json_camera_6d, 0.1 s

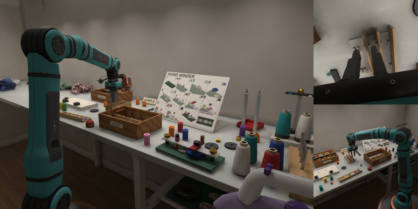R -273 -28 1352, 1 96 26, -79 -16 60, 22. Base. Camera 1220, -1 -96 -26
{"arm": {"position": [-0.273, -0.028, 1.352], "rotation": [-0.616, 0.213, -0.758, -0.788, -0.157, 0.596], "gripper": 0.022}, "base": [0.000, 0.000, 0.000]}

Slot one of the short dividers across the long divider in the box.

{"arm": {"position": [-0.272, -0.017, 1.355], "rotation": [-0.616, 0.213, -0.758, -0.787, -0.157, 0.596], "gripper": 0.022}, "base": [0.000, 0.000, 0.000]}
